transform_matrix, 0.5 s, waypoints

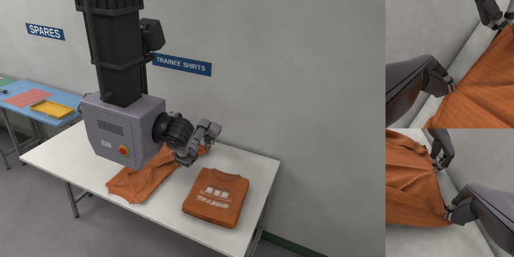R 624 -98 840, 0 0 -100, 79 61 0, 0, tips 13 41 125, 20 48 125, 5 49 126, -11 47 122, -28 48 109. L 683 85 822, 8 -5 -100, -85 52 -10, 0, tips 13 -40 125, 21 -49 125, 5 -47 125, -11 -47 121, -28 -48 110. Base. Camera -732 -669 1900, 76 38 -53, 46 -89 2
right matrix: -0.608 0.794 -0.001 0.624 0.794 0.608 0.002 -0.098 0.002 0.001 -1.000 0.840; gripper: 0.000; thumb: 0.013 0.041 0.125; index: 0.020 0.048 0.125; middle: 0.005 0.049 0.126; ring: -0.011 0.047 0.122; little: -0.028 0.048 0.109
left matrix: -0.526 -0.847 0.084 0.683 -0.851 0.523 -0.050 0.085 -0.002 -0.098 -0.995 0.822; gripper: 0.000; thumb: 0.013 -0.040 0.125; index: 0.021 -0.049 0.125; middle: 0.005 -0.047 0.125; ring: -0.011 -0.047 0.121; little: -0.028 -0.048 0.110
base: 0.000 0.000 0.000

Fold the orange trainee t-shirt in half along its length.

right matrix: -0.613 0.790 0.000 0.625 0.790 0.613 0.002 -0.098 0.001 0.001 -1.000 0.840; thumb: 0.019 0.073 0.108; index: 0.019 0.030 0.116; middle: 0.005 0.039 0.120; ring: -0.010 0.047 0.122
left matrix: -0.524 -0.848 0.085 0.688 -0.852 0.522 -0.049 0.083 -0.003 -0.098 -0.995 0.822; thumb: 0.016 -0.049 0.122; index: 0.021 -0.048 0.124; middle: 0.005 -0.050 0.125; ring: -0.012 -0.053 0.121; little: -0.029 -0.054 0.110
